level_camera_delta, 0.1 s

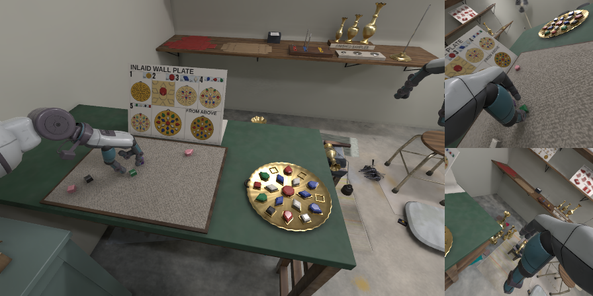R 553 293 500, 0 100 0, -11 0 99, 119, tips 21 -13 152, 30 130 154, 6 130 155. L -317 515 482, 3 100 3, -78 4 -62, 16, tips 21 -32 153, 23 -83 155, 8 -54 93. Base. Camera 1433, 0 67 74, 100 0 0

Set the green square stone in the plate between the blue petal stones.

R500500500500500500500t500500500 L493504503501498501499t500500500i500500500m500500499
